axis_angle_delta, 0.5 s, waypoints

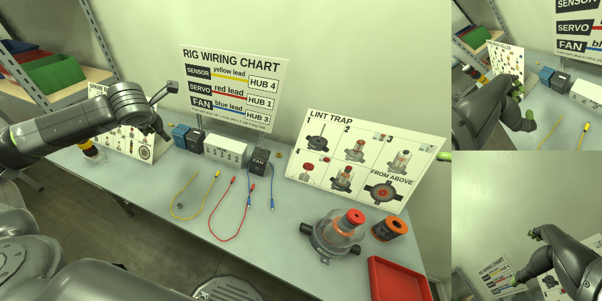R 410 -297 438, 46 89 0, 82 -42 39, 96, tips 15 -12 123, 21 106 124, 4 106 125, -13 107 122, -28 104 102. L 431 354 255, 22 -17 -96, -59 -80 1, 26, tips 16 -18 106, 16 -76 108, 6 -43 74, -10 -40 66, -21 -39 60. Base. Head 17 46. Camera 68 25 630, 67 21 -72, 30 -95 0

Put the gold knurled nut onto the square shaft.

right position: 0.0 0.0 0.0; rotation: 0.25 -0.93 -0.26 0.1; thumb: 0.0 0.0 0.0
left position: 0.0 0.0 0.0; gripper: 2.6; thumb: 0.0 0.0 0.0; index: 0.0 0.0 0.0; middle: -0.1 0.0 0.0; ring: 0.0 0.0 0.0; little: 0.0 0.0 0.0
base: -1.2 -0.5 -17.1
